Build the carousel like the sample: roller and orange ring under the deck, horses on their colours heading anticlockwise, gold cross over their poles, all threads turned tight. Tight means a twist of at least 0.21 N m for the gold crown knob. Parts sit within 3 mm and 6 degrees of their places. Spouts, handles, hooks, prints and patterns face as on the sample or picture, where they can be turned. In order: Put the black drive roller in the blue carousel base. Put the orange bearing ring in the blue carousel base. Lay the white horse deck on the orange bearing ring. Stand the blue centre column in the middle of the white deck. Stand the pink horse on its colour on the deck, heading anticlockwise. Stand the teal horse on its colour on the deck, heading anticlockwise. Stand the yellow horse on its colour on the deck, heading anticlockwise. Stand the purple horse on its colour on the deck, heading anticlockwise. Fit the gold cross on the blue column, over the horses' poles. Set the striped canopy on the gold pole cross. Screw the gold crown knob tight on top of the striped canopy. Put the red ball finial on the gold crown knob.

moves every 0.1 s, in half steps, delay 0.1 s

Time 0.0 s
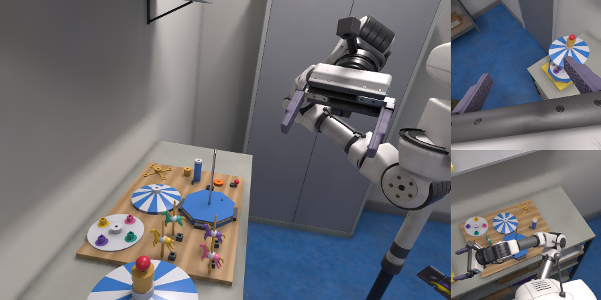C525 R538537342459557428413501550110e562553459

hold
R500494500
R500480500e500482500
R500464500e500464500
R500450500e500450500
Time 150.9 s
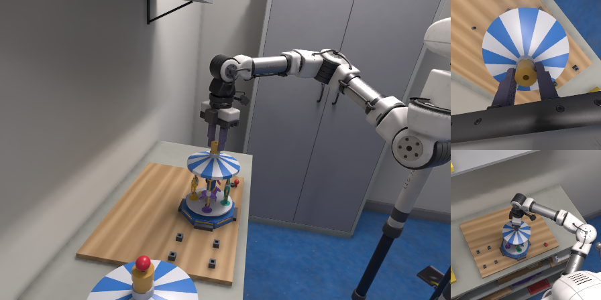C525 R502591444501600500571499430030e583526482

hold
hold
hold
R500500500500504500513
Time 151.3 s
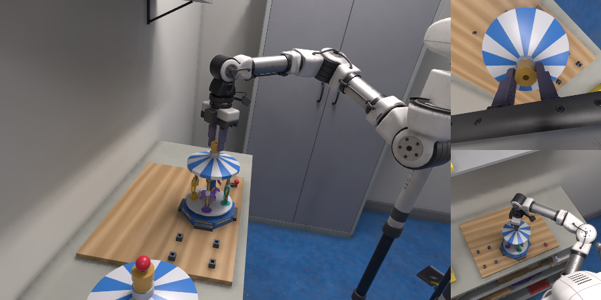C525 R502591444501600500570499429030e583526482

hold
hold
hold
hold
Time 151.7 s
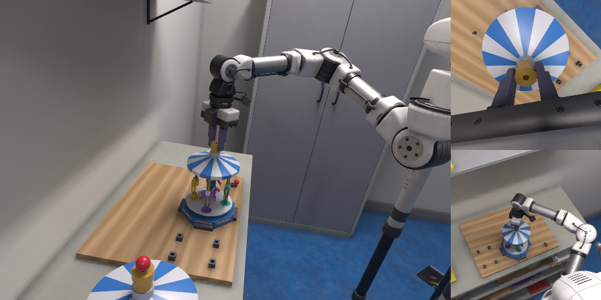C525 R502591444501600500570499428035e583526482

hold
hold
hold
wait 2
R500500500500458500500
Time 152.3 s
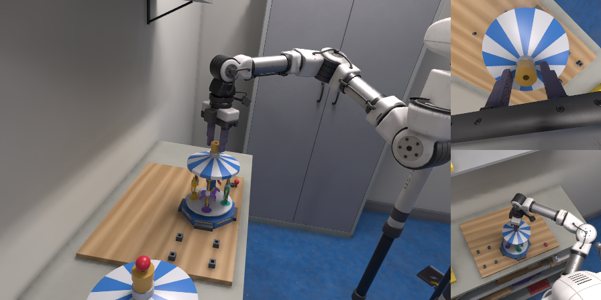C525 R502591444501600500569499427043e583526482

R500500500500416500500
R500500500500394500500
R498500500500392500500
R500500500500392500500
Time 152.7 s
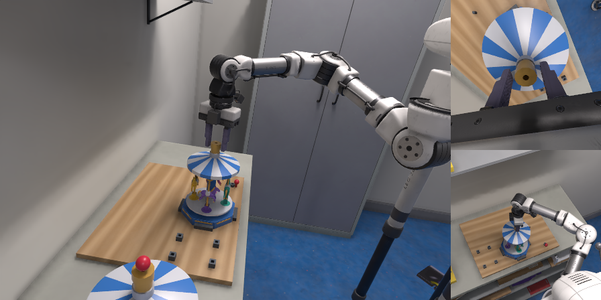C525 R502591444501600500599499483043e583530484

R500496500500398502500
R502484500500434500500
R500470502500472500493
R502462510500494500500
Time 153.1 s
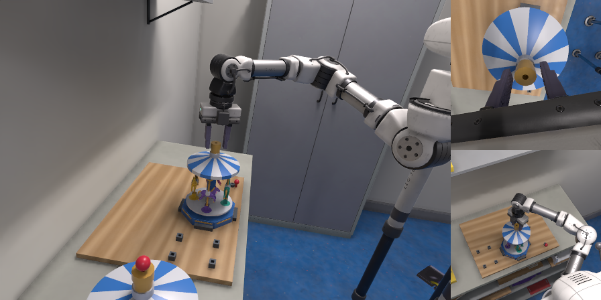C525 R502589444501600500595499531043e583532484

R506466521500498500500
R510482539500494500500e521504514
R516502558500486500500
R520522578500478500500
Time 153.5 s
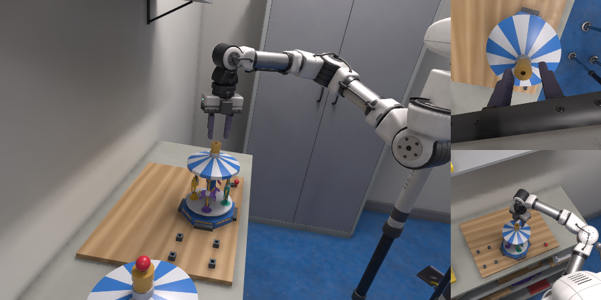C525 R504585451501600500593499536036e587532486

R524532587500470500500
R523536583500466500500
R523534573500462500500
R520532559500462500500
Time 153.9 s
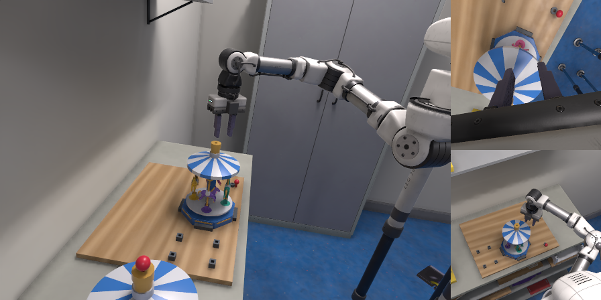C525 R509591467501600499582500557036e595537492

R520532549502460500500
R518532541502460500500
R517532535500462500500
R517534533500462500500
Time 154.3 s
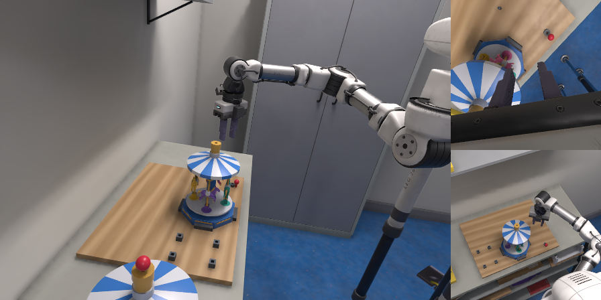C525 R512597475501600500566500575036e600542495

R520540529500462500500
R522546526500460500500
R523550524500462500500
R529560521500462500500
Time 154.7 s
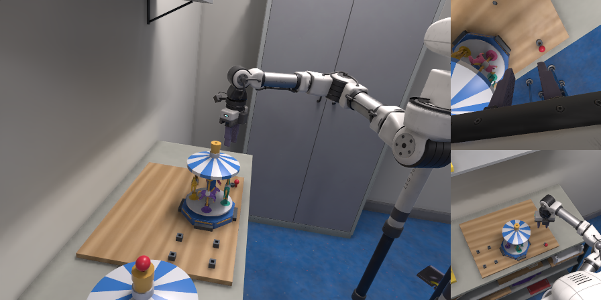C525 R517606482501600499541500591036e605547497

R532572516500462500500
R535584513500466500500
R536588507500470500500
R532580506500478500500
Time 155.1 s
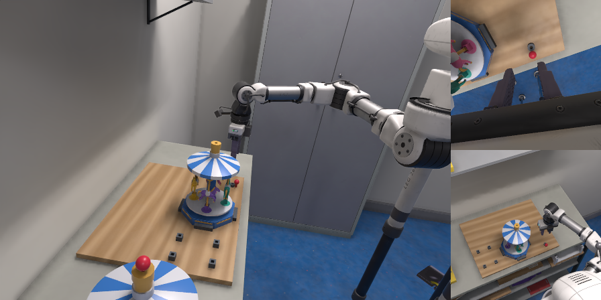C525 R524622484501600499517500598036e612555500

R525568503500486500500
R515550503
R508534500
R502518502
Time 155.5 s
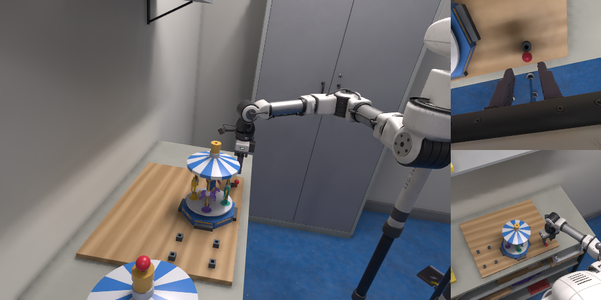C525 R527633485501600499511501599036e614560500

hold
R500500500
hold
hold
R498512502
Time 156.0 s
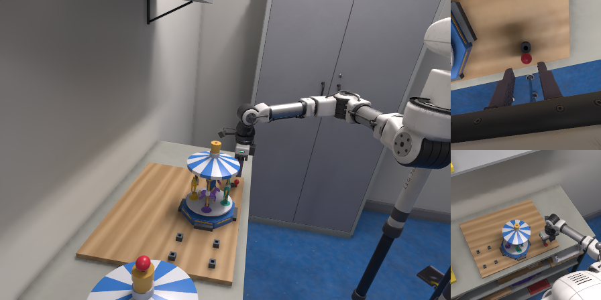C525 R527634484501600499511501599036e615561500

R498526502500498502500
R498538502e498528498
R498540502
R498536500
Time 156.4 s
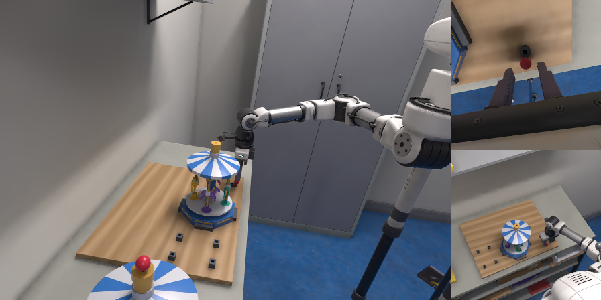C525 R527641485500600499510501599036e614565500

R500530500
R500524500
R500518500
hold
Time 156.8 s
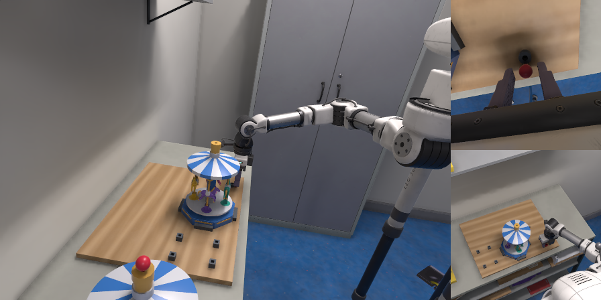C525 R527646485500600499511501599036e614567500

hold
R500500500
R500500500500500500477
hold
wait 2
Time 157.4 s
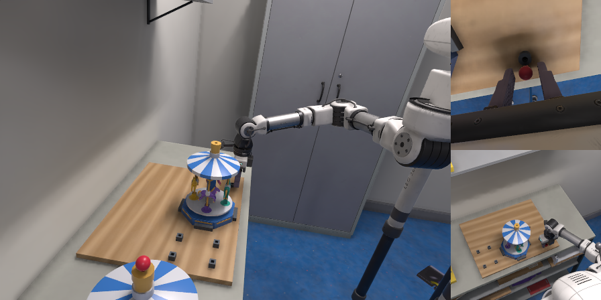C525 R527646485500600499511501599033e614568500

hold
hold
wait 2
R498486498
R496472499
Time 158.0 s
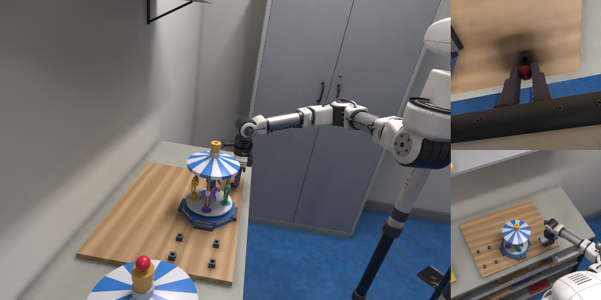C525 R527645485500600499511501599018e614567500

R495460497
R495456495
R494444489
R489428484
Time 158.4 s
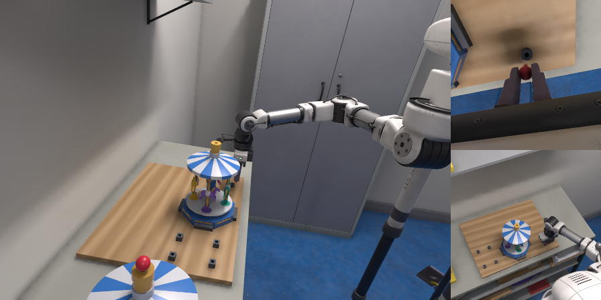C525 R526638484500600500511500599018e613562500

R487410476498500502500
R484400473
R484394473499500504500
R482396469497500505500
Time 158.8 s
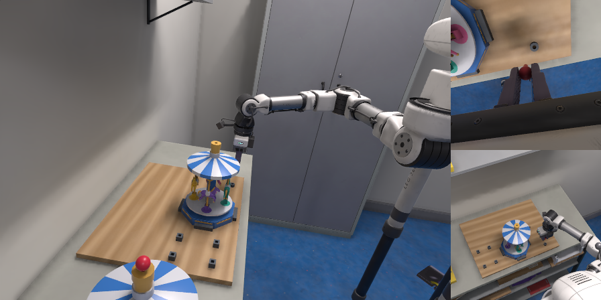C525 R523617479498600499511501599018e612553499

R479398465497502507500
R476402460497502507500e480466492
R470406451497500507500e473466489
R466414442497500507500
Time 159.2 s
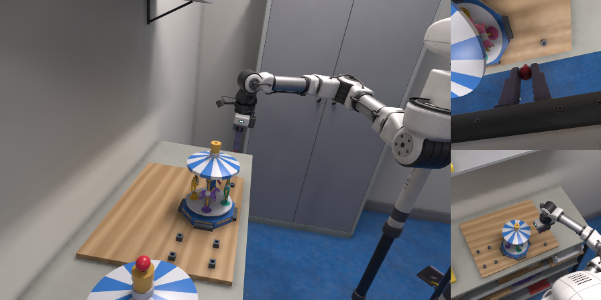C525 R518597471493600497511503599018e608545498

R460424431497500507500
R458434423497500505500
R455446419497500505500
R454456422
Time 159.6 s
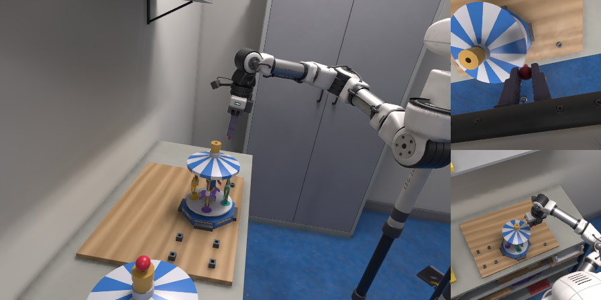C525 R511584458490599496511505599018e598537493

R460472431
R468484441498500502500
R478502462
R488512480
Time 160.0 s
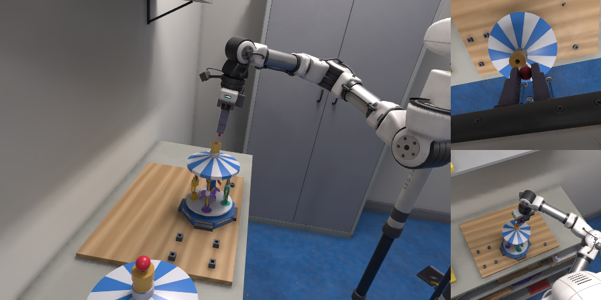C525 R503579445489599495511506599018e589535488

R495512493
R500506498
hold
hold
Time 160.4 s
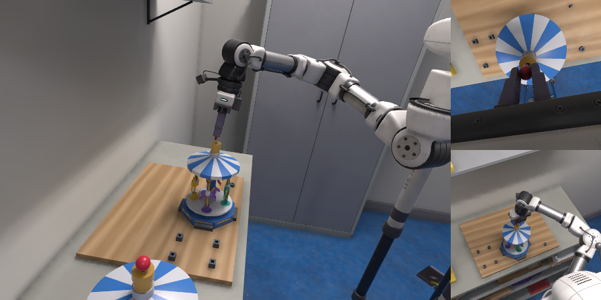C525 R502581443488599495511506599018e588535488

hold
R500502500501500496500
R500504500504502489500
R500508500505502485500
R500508502505500483500
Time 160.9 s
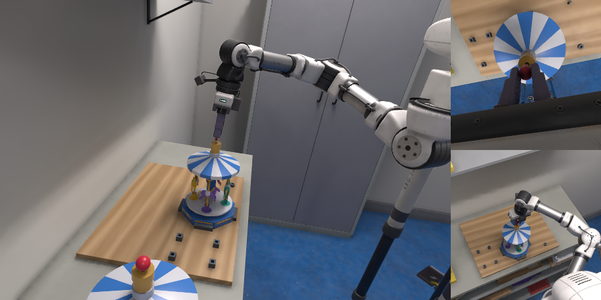C525 R502582444496600497513503599018e585534486

R500508502503500485500
R500508500
R500510500
R500510502
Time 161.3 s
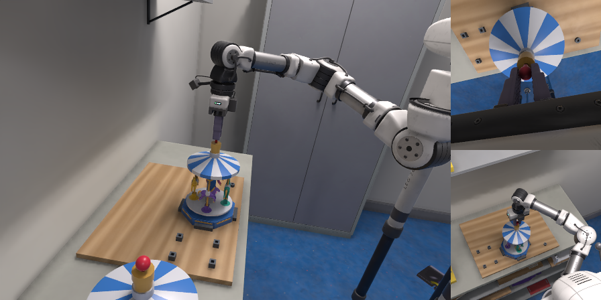C525 R502584444501600498513501599018e582534485

R500508502
R500504500
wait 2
R500506500
R500512500
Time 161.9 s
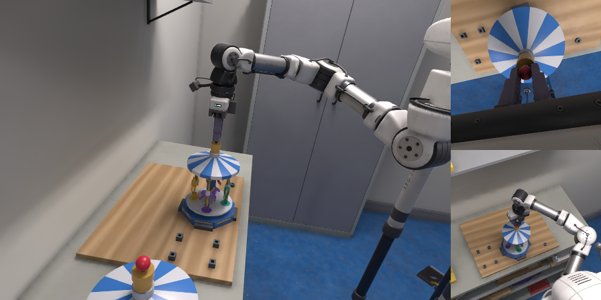C525 R502584444501600498513502599018e582535485

R500516500
R500516500
R500516500
R500516500
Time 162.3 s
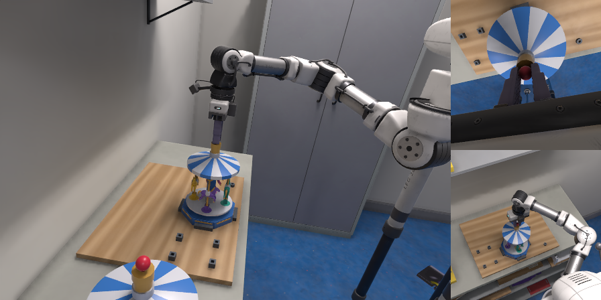C525 R502586444501600498513502599018e582536485

R500516500500500498500
hold
hold
R500520500
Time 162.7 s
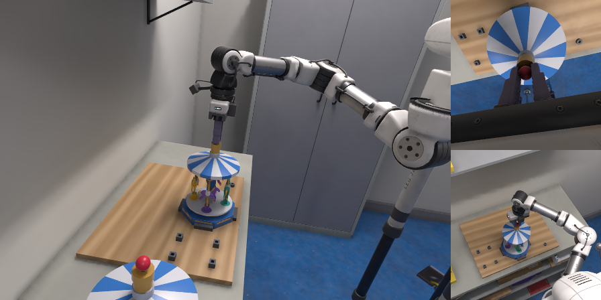C525 R502586444500600499513501599018e582536485

R500524500
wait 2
R500514500
R500508500500500498515
R500506500
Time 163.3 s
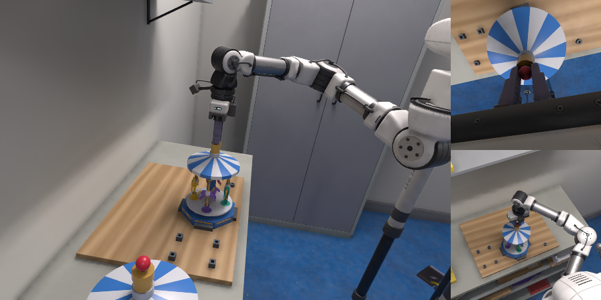C525 R502586444500600499513501599018e582536485

hold
hold
hold
R500498500
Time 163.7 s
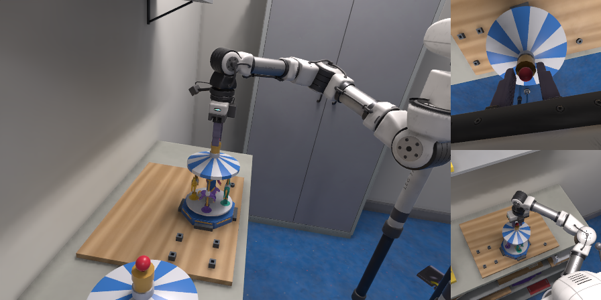C525 R502587444501600498513501599033e582536485

hold
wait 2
R500484502
R501468504
R504456509
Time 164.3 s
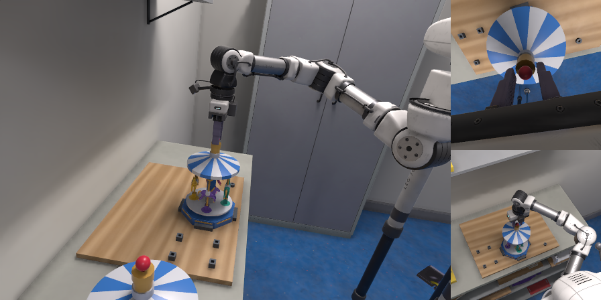C525 R502584444501600498513501599033e582534485

R510458518500500502500
R520464537502500510500
R529474553504500518500
R531484563505500527500
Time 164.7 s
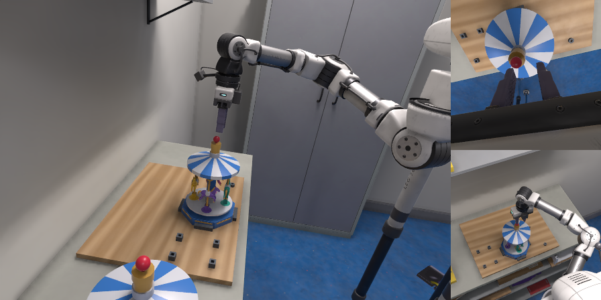C525 R507576452492600500513501599033e590531488

R529490562505500534500
R529494562505500538500
R529494562507500535500e601532537
R528492560506500529500
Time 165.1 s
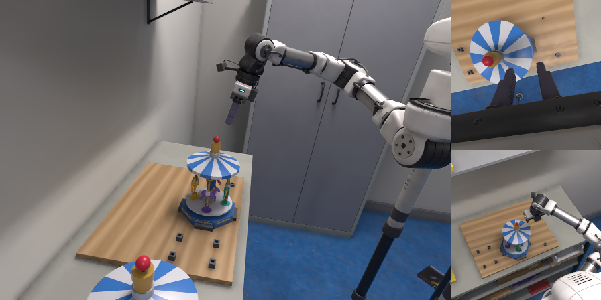C525 R512574465468595504512500599033e610535496

R527494554504500522500
R523496544503500514500
R516496531502500508500
R509498516
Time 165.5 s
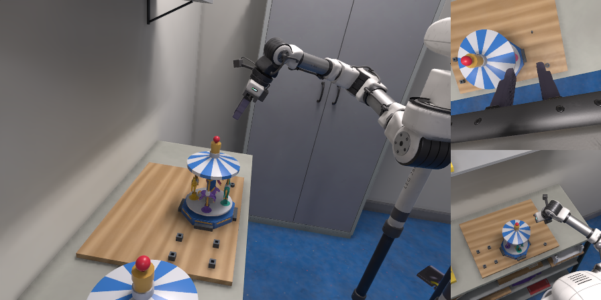C525 R516573472459591506512499599033e623539499

hold
R500502500500500500500
hold
R500500500
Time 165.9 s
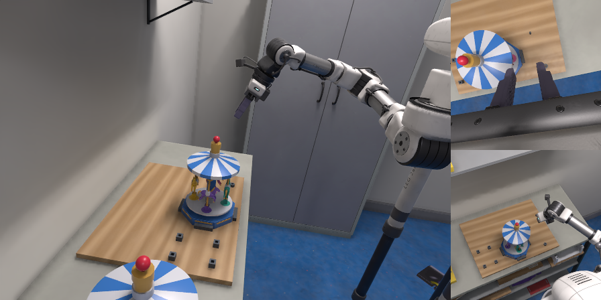C525 R517573473459591506512499599033e624540499

hold
hold
hold
hold
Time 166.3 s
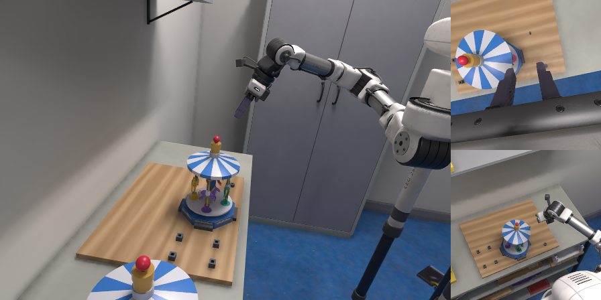C525 R517573473459591506512499599033e624540499

hold
hold
hold
hold
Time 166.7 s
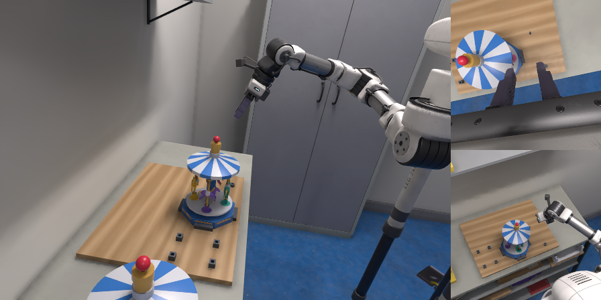C525 R517573473459591506512499599033e624540499

done
